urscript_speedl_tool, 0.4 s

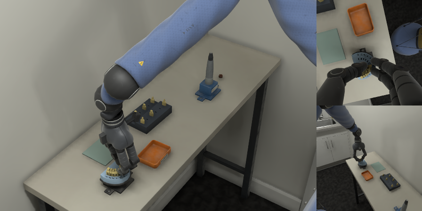R -108 1035 1046, 8 99 9, 60 2 -80, 7, tips 0 -16 176, 15 12 177, -15 15 178. Base. Camera 1126, 0 62 79, 100 0 0

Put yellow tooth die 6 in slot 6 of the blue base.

speedl(in_tool([-0.008, 0.002, 0.008, 0.00, 0.00, -0.04]), a=5)
rq_move(255)
set_thumb([0.000, 0.000, 0.000])
set_index([0.000, 0.000, 0.000])
set_middle([0.000, 0.000, 0.000])
set_base([0.000, 0.000, 0.000])
